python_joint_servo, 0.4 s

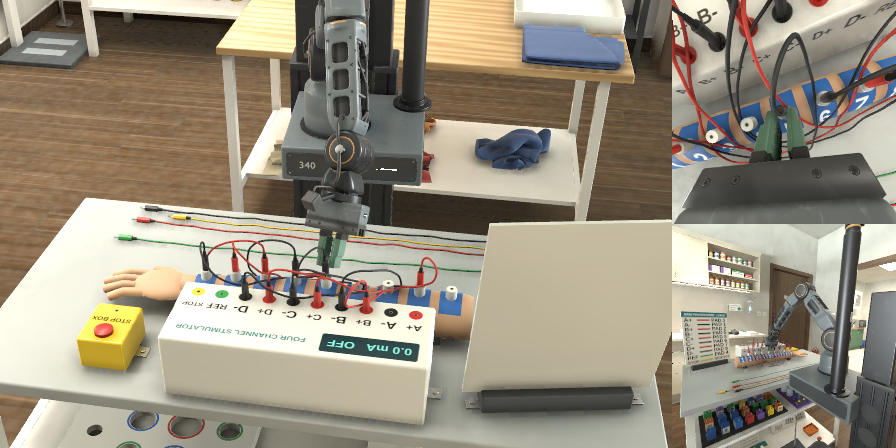R joints -9 33 109 -64 14 83, 594 44 126, 54 -13 -83, -25 -97 -1, 11. Torso joints 518. Base. Camera 1871 184 1035, -83 -8 -54, -10 99 0
arm.servo_j([-0.156, 0.579, 1.898, -1.119, 0.241, 1.452])
arm.gripper.move(0.011)
torso.move(0.518)
base.move(0.000, 0.000, 0.000)

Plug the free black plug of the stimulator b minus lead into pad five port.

arm.servo_j([-0.162, 0.588, 1.896, -1.097, 0.248, 1.435])
arm.gripper.move(0.000)
